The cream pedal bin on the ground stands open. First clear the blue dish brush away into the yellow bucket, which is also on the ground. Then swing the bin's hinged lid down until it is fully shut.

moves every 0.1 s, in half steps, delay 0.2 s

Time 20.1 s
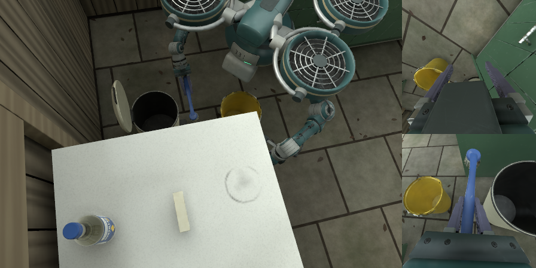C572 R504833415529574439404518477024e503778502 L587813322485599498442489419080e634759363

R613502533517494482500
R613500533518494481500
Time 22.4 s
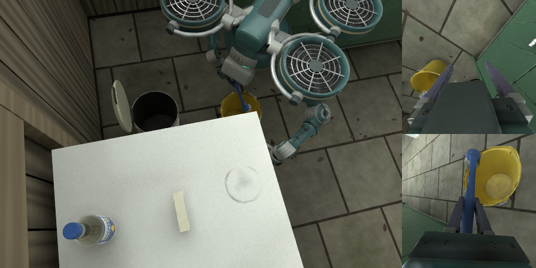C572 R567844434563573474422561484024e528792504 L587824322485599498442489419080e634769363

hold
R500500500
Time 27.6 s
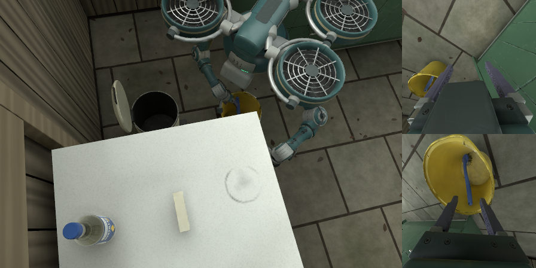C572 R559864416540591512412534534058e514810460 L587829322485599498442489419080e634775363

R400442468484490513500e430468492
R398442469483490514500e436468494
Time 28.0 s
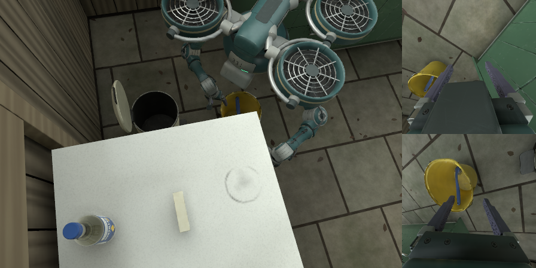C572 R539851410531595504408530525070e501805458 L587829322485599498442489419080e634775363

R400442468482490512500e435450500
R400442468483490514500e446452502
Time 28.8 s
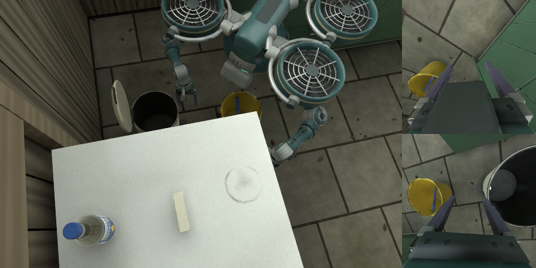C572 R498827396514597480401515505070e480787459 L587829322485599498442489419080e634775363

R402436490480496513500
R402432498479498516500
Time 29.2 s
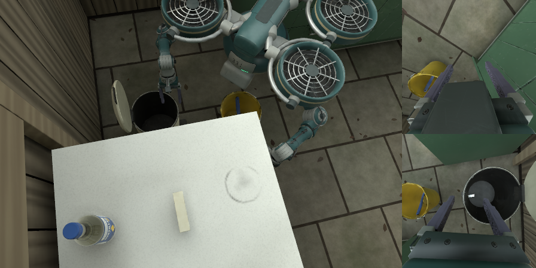C572 R477813393505594467400506501070e474779464 L587829322485599498442489419080e634775363

R405432508478500514500
R403430509478502514500
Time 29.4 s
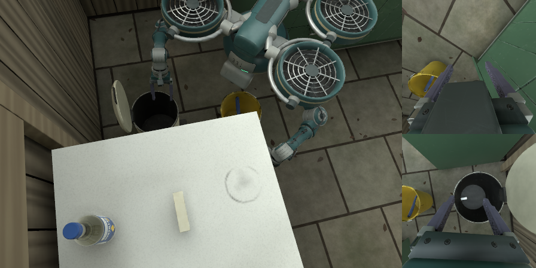C572 R467806394500592461400500500070e472775467 L587829322485599498442489419080e634775363

R403428509479502516500
R404428511478502517500
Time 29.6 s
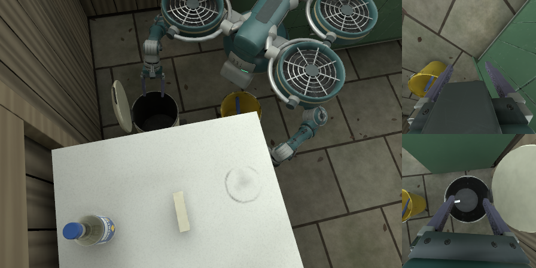C572 R457799395496588454400495500070e471771471 L587829322485599498442489419080e634775363

R403428509478500517500
R404430511479500516500
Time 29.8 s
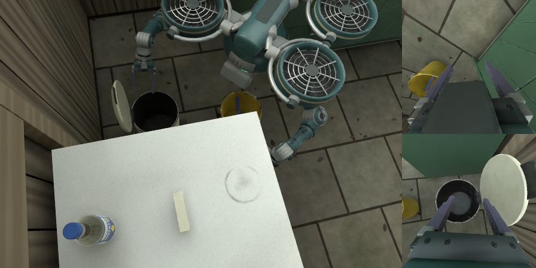C572 R447791396491584447401490501070e470768473 L587829322485599498442489419080e634775363

R410432509481502515500
R425444506483502514500
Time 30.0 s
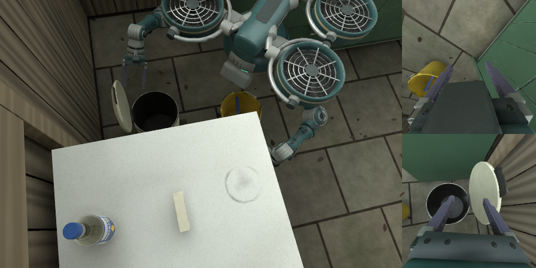C572 R437784397486579440401485502070e470765474 L587829322485599498442489419080e634775363

R447460504487502509500
R471480503
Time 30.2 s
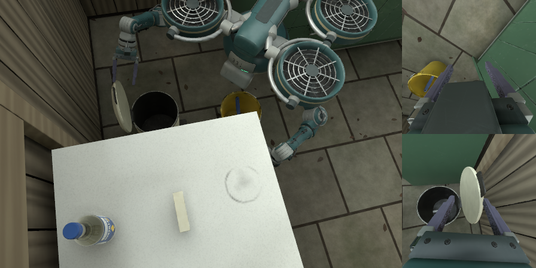C572 R428777398482574435402480504070e469763473 L587829322485599498442489419080e634775363

hold
R500500500499500503500
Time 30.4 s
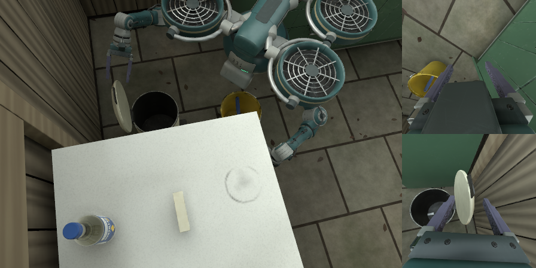C572 R423773399480571432403478505070e469762472 L587829322485599498442489419080e634775363

hold
hold
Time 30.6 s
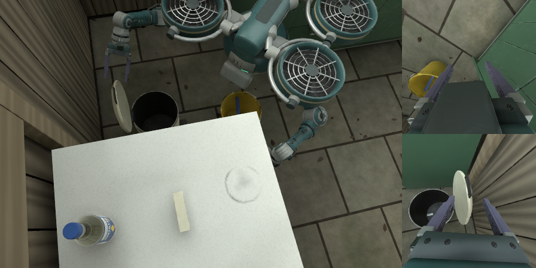C572 R423773399480571432403478505070e468761471 L587829322485599498442489419080e634775363

R496512486
R491526472
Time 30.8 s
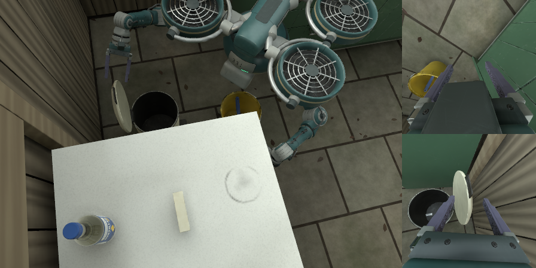C572 R423773399479570432403477505070e469761472 L587829322485599498442489419080e634775363

R488536460
R486538461
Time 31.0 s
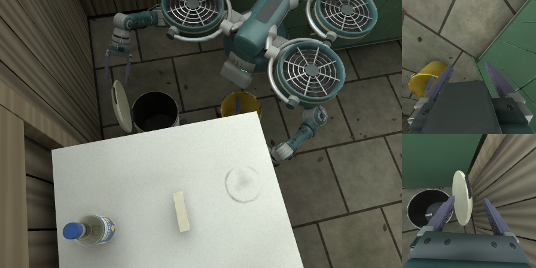C572 R422775397479570432403477505070e469762471 L587829322485599498442489419080e634775363

R488534464
R491528472
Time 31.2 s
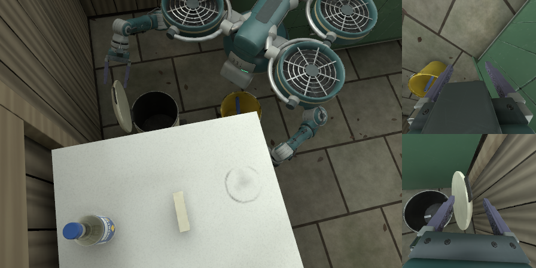C572 R421779393480570432403477505070e469763468 L587829322485599498442489419080e634775363

R494516484
R497506495503500501500
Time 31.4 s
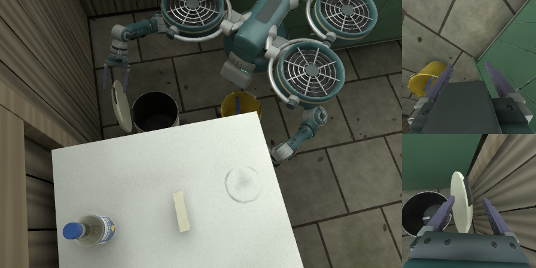C572 R420782389480570432403477505070e469764465 L587829322485599498442489419080e634775363

hold
hold
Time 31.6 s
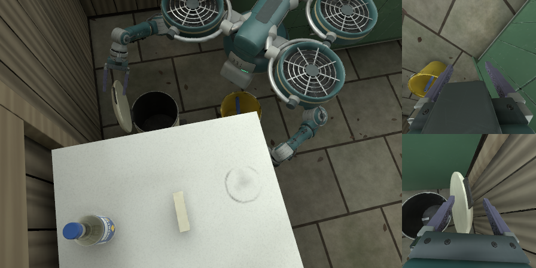C572 R420784388479570432403477505070e469765463 L587829322485599498442489419080e634775363

R525498509499496503484e503516522
R551496519499488506500
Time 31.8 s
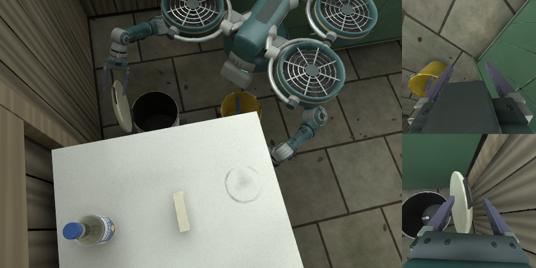C572 R419783388480571433403477505070e469764462 L587829322485599498442489419080e634775363

R575498527498482508500
R592502530499478510500
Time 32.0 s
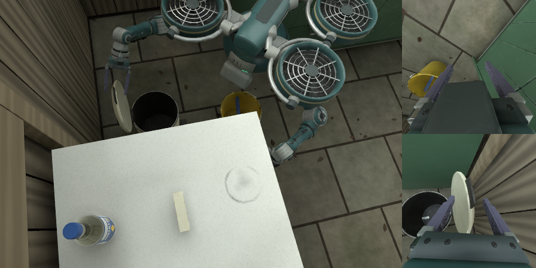C572 R423783389480571432403475503070e469765464 L586829322485599498442489419080e634775363

R598512529501472512500
R597518527500468514500
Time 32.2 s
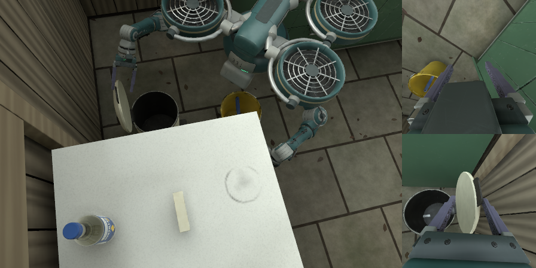C572 R430783392481569430404471497061e470767471 L587829322485599498442489419080e634775363

R591526521501466516500e519496564
R586534515501466516500
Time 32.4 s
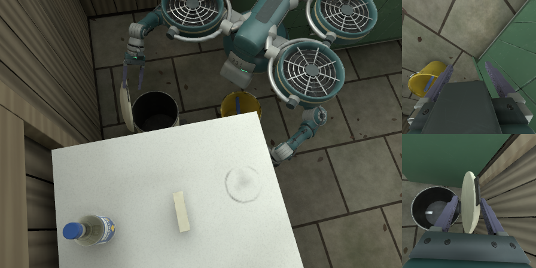C572 R440784395485569429407467487054e471768480 L586829322485599498442489419080e634775363

R579542507499466517500
R577550507498466518500
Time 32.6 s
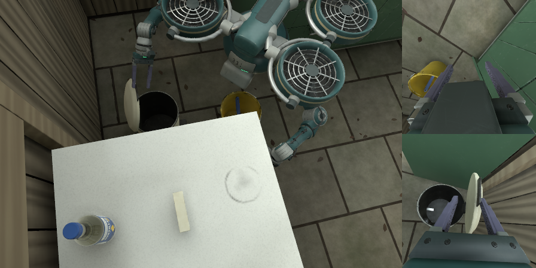C572 R449787397489568428411461477054e473767487 L587829322485599498442489419080e634775363

R571556506498466518500
R570564504499466520500
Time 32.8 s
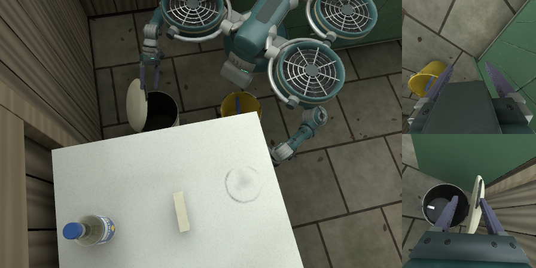C572 R457791398493567426417455467054e476770491 L587829322485599498442489419080e634775363

R563566501499468520500
R559566502499468520500
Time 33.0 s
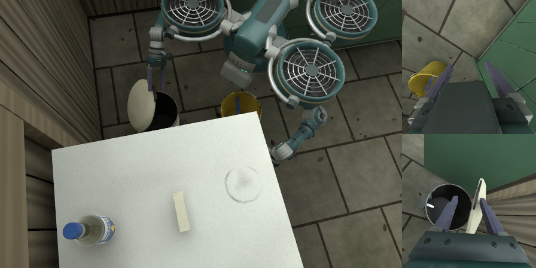C572 R465797399497566425425449458054e479775493 L587829322485599498442489419080e634775363

R553566503500468522500
R548564504498470523500
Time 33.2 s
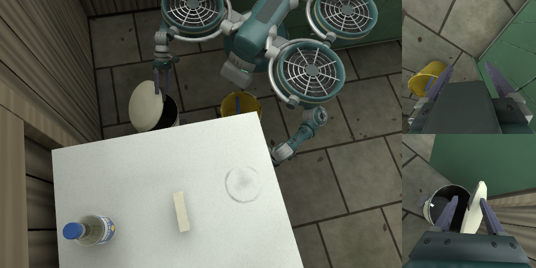C572 R471804399501565424435443450054e483780495 L587829322485599498442489419080e634775363

R543562503496472522500
R539560501496470522500
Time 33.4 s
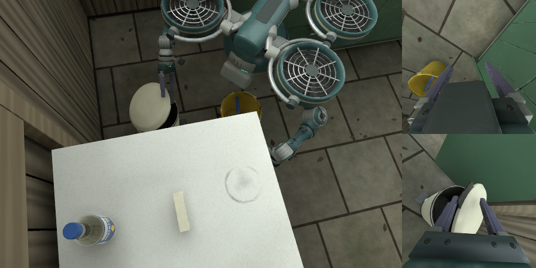C572 R477811399504565424446438443054e486783497 L587829322485599498442489419080e634775363

R533558500497472521500
R529554500497474521500
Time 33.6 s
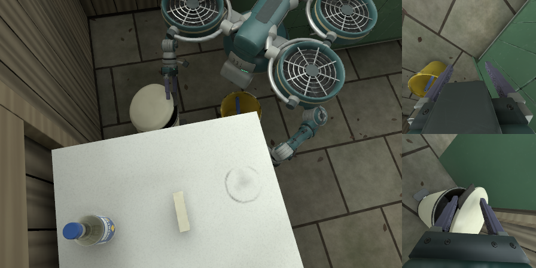C572 R481817399506564424457433440054e489785499 L587829322485599498442489419080e634775363

R524552501497474521500
R523548502496476519500
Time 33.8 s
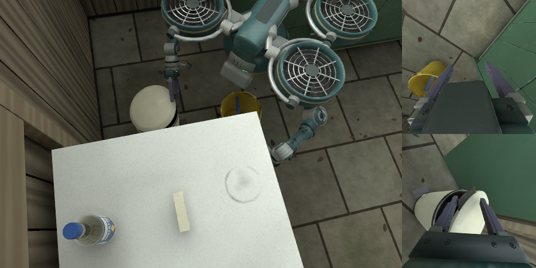C572 R484823399509564424468429437054e491786499 L587829322485599498442489419080e634775363

R517542501495480518500
R514538500497482517500
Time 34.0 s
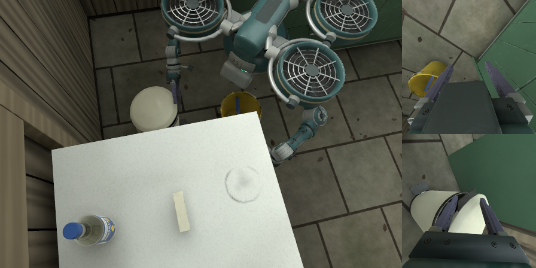C572 R487829400511564424480427435054e492787499 L587829322485599498442489419080e634775363

R512534499497482514500
R509528499499484513500
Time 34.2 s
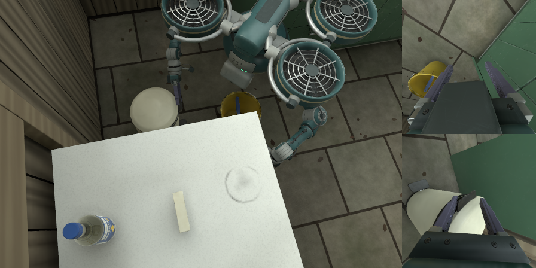C572 R489833400513563424489424436054e492787500 L587829322485599498442489419080e634775363

R504522499498488511500
R503518498498492508500
